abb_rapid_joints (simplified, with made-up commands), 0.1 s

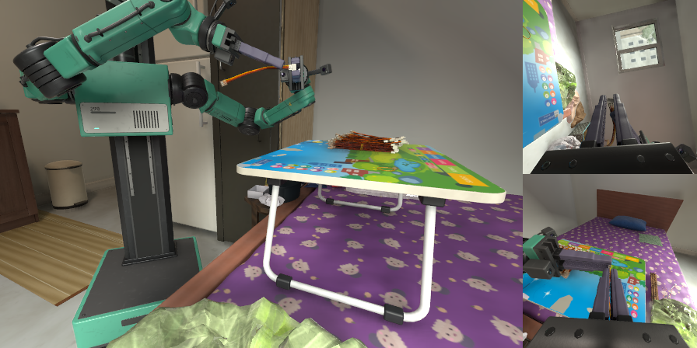R joints 89 -17 -59 64 -126 52 18, 443 347 943, 46 80 -39, 87 -49 0, 2. L joints -38 56 59 105 -45 48 24, 452 384 936, 88 -47 -4, 0 -9 100, 12. Torso joints 494. Camera 962 119 835, -91 33 -23, 34 94 0
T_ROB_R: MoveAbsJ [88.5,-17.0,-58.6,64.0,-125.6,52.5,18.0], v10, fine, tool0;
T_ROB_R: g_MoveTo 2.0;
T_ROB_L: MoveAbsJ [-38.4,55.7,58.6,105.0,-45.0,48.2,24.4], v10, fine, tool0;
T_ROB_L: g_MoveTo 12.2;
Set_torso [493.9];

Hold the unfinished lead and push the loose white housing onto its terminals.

T_ROB_R: MoveAbsJ [88.5,-17.1,-58.7,64.0,-125.8,52.2,18.1], v10, fine, tool0;
T_ROB_R: g_MoveTo 0.0;
T_ROB_L: MoveAbsJ [-36.3,54.4,55.8,105.6,-43.6,46.5,21.9], v150, fine, tool0;
T_ROB_L: g_MoveTo 0.0;
